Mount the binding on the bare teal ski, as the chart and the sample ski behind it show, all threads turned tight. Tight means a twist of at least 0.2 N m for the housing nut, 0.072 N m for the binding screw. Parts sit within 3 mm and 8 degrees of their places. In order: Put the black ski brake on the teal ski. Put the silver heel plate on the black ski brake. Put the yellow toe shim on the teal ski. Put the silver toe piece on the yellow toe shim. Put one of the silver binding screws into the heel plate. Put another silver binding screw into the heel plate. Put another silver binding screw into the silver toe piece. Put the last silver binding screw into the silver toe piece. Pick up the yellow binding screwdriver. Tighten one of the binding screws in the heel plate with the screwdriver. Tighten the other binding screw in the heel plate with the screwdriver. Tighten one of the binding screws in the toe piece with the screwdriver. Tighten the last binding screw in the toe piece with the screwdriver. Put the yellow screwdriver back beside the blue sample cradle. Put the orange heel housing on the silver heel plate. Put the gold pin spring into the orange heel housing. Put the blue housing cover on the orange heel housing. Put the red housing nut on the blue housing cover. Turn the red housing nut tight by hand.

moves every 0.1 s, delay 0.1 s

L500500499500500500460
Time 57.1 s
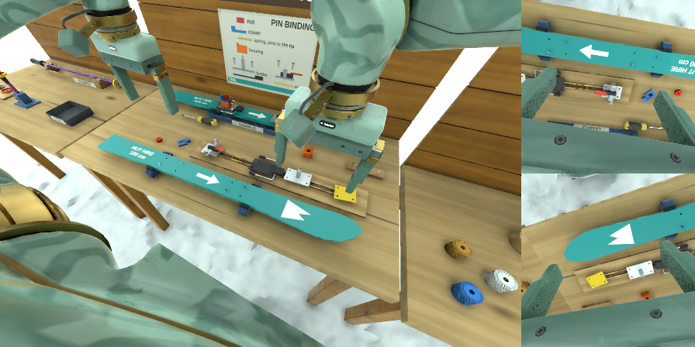C550 R523563304500600500411500546110e585499267 L443557349500600501412500547110e387524308 E528551

R509501497500504500500 L505506501500504500460
R522503493500509500500 L513516505500510500465
R537506489500515500500 L524526509500516500500
R548508485500520500500 L531534511500521500500
R554509483500522500500 L535539513500524500500e522499523
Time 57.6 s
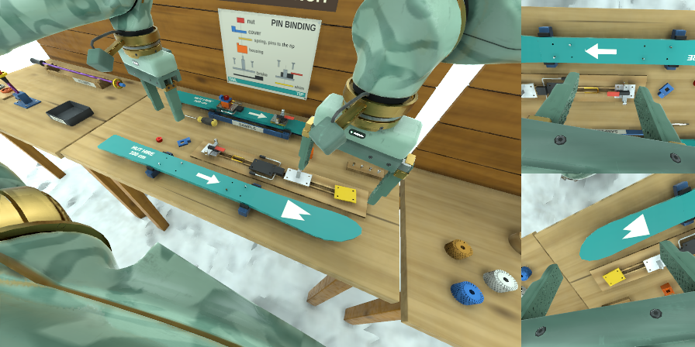C550 R538565300500600501423499564110e598501259 L452568353500600500425500566064e392522313 E528551

R556509482500523500500 L536541514501525499500
R556509482499524500500 L536542514501525499500
R556508483499524499500 L536542513500526499500
R556508483499524499500 L536542513500526499500
R557509483500524499500 L536542514501526499500
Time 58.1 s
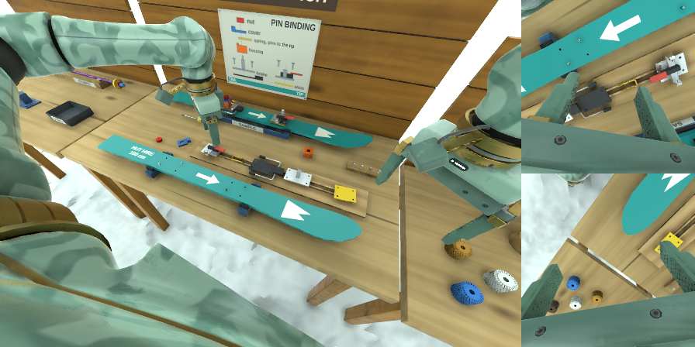C550 R572571290500600500464499593110e619506238 L474594361500600499469501595064e409525327 E528551

R557509482500524499500 L536542514501525499500
R556509482499524500500 L536542514501525499500
R556509483499524500500 L536542514501526499500
R557509483499523499500 L536542514501526499500
R557509483500523499500 L534541514501524500500
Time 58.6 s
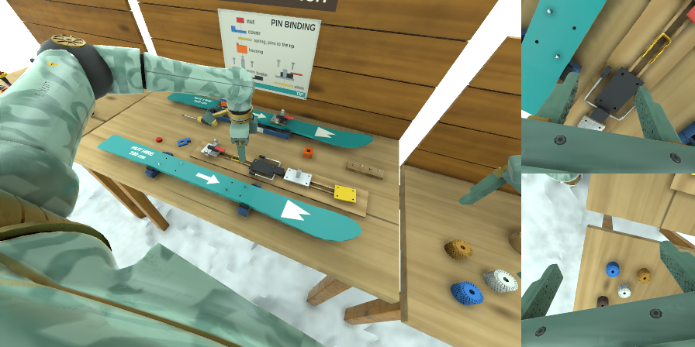C550 R600576281499600500503500600110e629514215 L492615368500600499512501599064e431537337 E528551

R556509482500524499500 L532538513501522500500
R555509483499524499500 L526531510501519499500e536521503
R552508484499522499500 L518521507500513499500
R542506487500517499500 L510511505501507499500
R529504491500512499500
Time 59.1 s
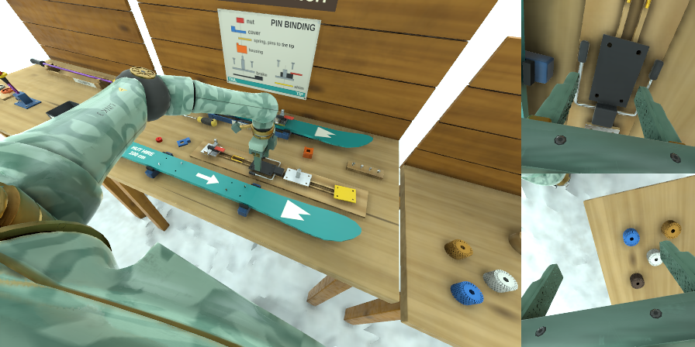C550 R627581273499600500543500590110e632521200 L505630373500600499541501591064e447548338 E528551

R516501495499507499500
R506500498 L499499500500500500500
R501499500500500499500
L500500500
hold
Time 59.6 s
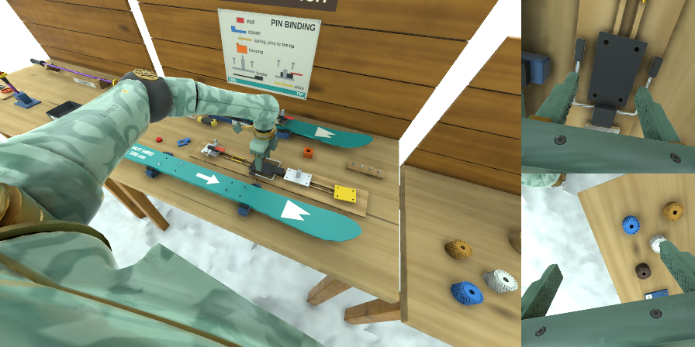C550 R632581272500600500549500587110e632522200 L505630373500600500541500591064e447548338 E528551

R500500500
L500501500
L504509502
L506517503500499500500
L505518501
L501514500
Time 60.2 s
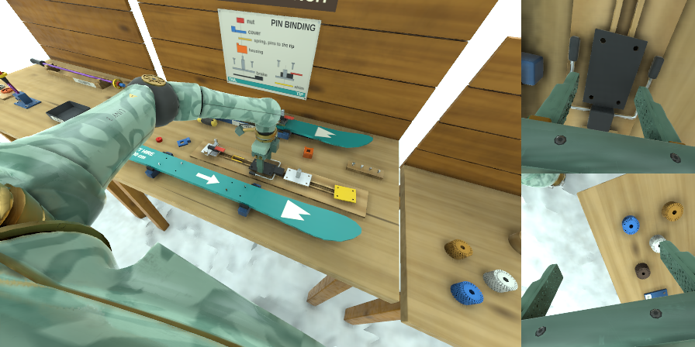C550 R632581272500600500549500587110e632522200 L507635374500600500540500591064e451552338 E528551

L500507500
hold
hold
L500500499500500500482
hold
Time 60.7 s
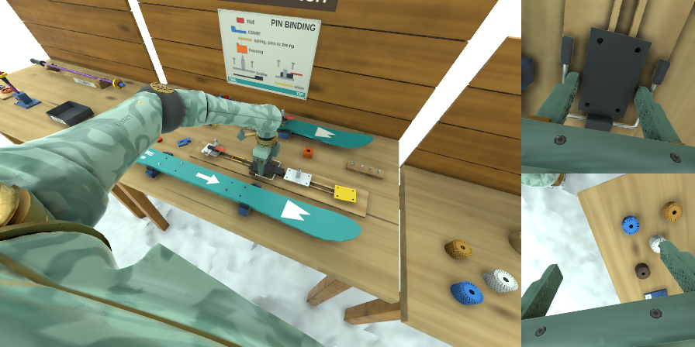C550 R632581272500600500548500587110e632522200 L507638374500600500540500591061e452553337 E528551

hold
hold
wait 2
L498492505
L495484509
L490481507
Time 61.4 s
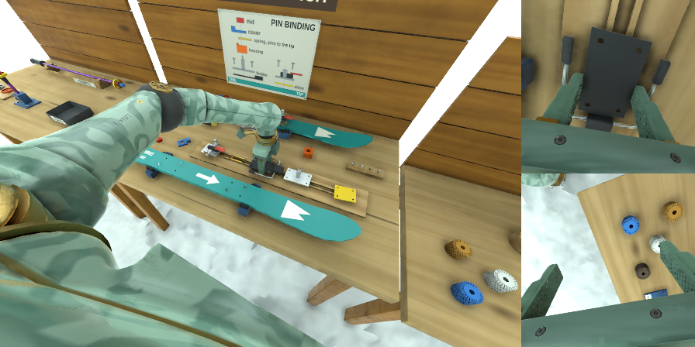C550 R632581272500600500548500587110e632522200 L506635376500600500540500591055e451552338 E528551

L483482503
L467486503
L452489505500500500500
L444491506e455490495
L442492506e456490492
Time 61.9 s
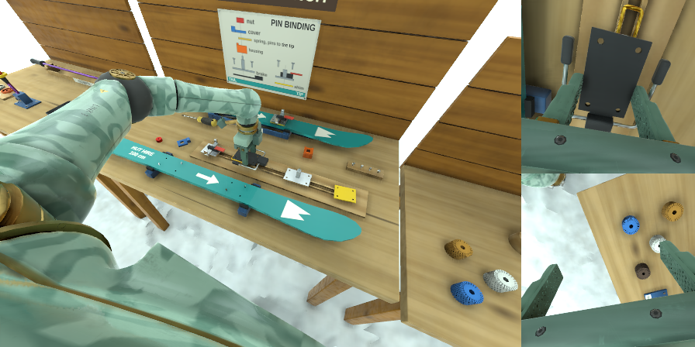C550 R632581272500600500548500587110e632522200 L486628379500600500540500591055e432546337 E528551

Re499496500 L442491506e458492489
L442491506
L442492506
L441493506
L442492506
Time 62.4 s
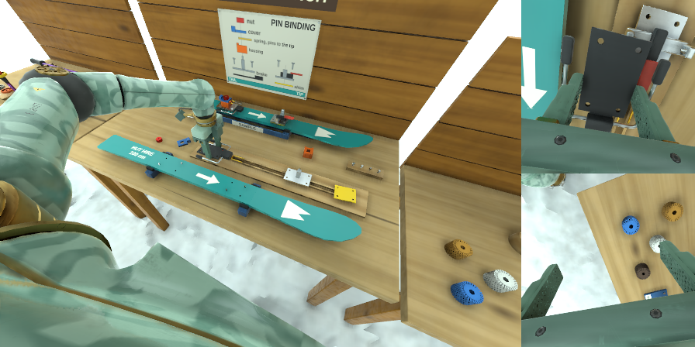C550 R632581272500600500548500587110e632521200 L454623383500600500541500591055e411543329 E528551

L443492506
L445493506
L450494505
L463495504
L476496503
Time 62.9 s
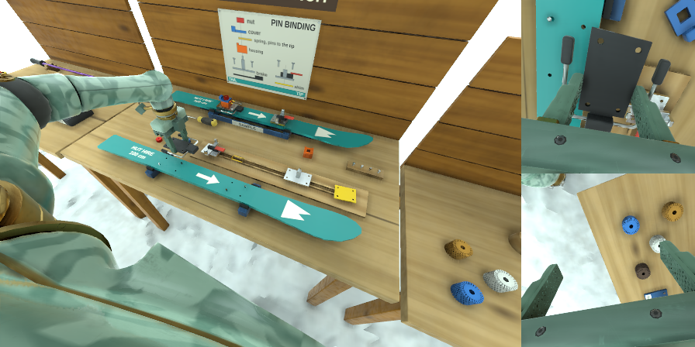C550 R632581272500600500548500587110e632521200 L425620386501600500540500591055e399542322 E528551

L488498501
hold
L500499500
hold
L501500498
L501503488
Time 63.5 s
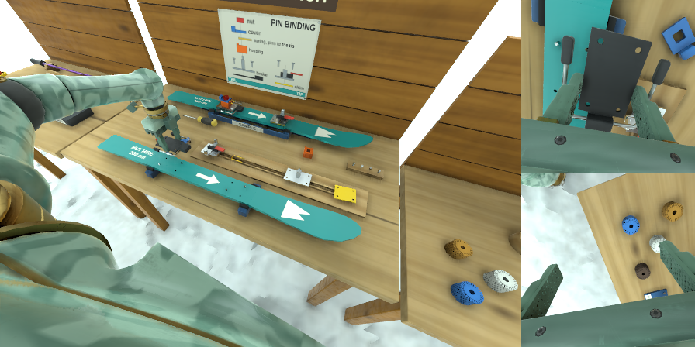C550 R632581272500600500548500587110e632521200 L423620386500600500540500591055e398542321 E528551

L500507478
L499510473
L499512474
L500512480
L500510487
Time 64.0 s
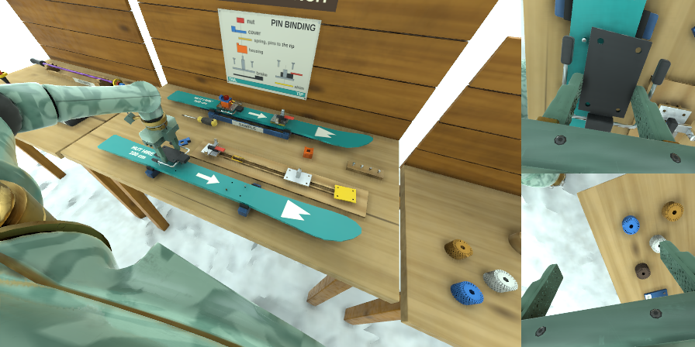C550 R632581272500600500548500587110e632521200 L423625375500600500540500592055e391542314 E528551

L500505494
hold
hold
hold
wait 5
L500502499
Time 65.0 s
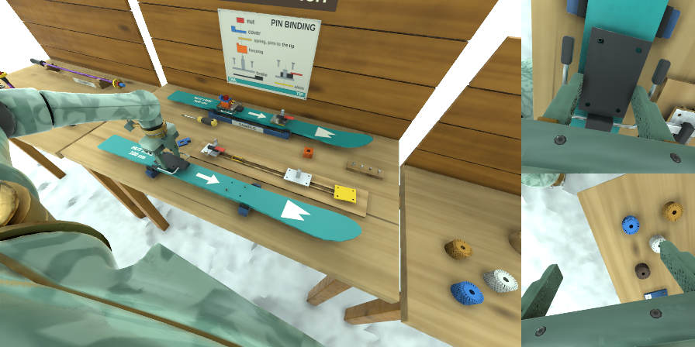C550 R632581272500600500548500587110e632521200 L423627372500600500540500592055e391542314 E528551

L500504499
L500504500
L500504500
L500504500
L500505500
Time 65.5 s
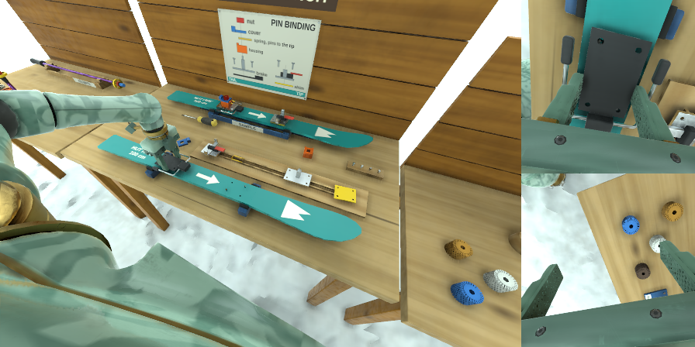C550 R632581272500600500548500587110e632521200 L423629373500600500540500591055e391543315 E528551

L500506500
L500506500e503498504
Le502497503
L500499500
hold
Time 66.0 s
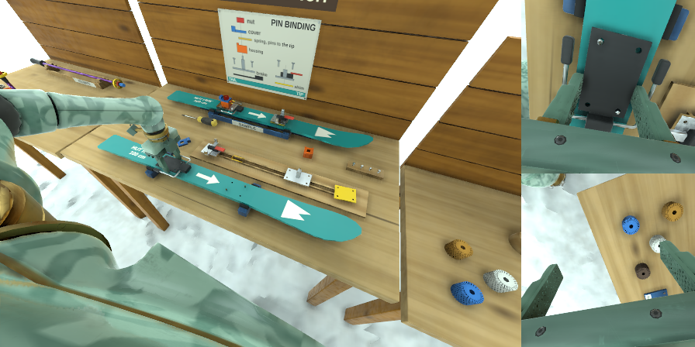C550 R632581272500600500548500587110e632521200 L423631372500600500540500591055e392543315 E528551

hold
L500500500500500500510
L500500500500500500507
hold
hold
hold
